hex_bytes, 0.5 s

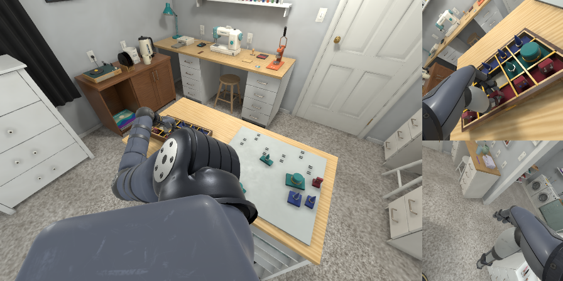R 459 248 -108, 0 100 0, 98 0 19, 96, tips 15 -12 123, 21 106 124, 4 106 125, -13 107 122, -28 104 102. L -213 623 646, -1 100 3, -47 2 -88, 8, tips 15 -35 124, 24 -57 125, 6 -58 125, -10 -42 56, -22 -42 51. Base. Head 79 46. Camera 1541, 0 72 69, 100 0 0

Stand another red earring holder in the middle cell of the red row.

8008008008008008000008008008008008008008008008008008008008008008007F9801853800800800FFF7F185481F80B7D68138047D88167FD7F27FE800800800800800800800800
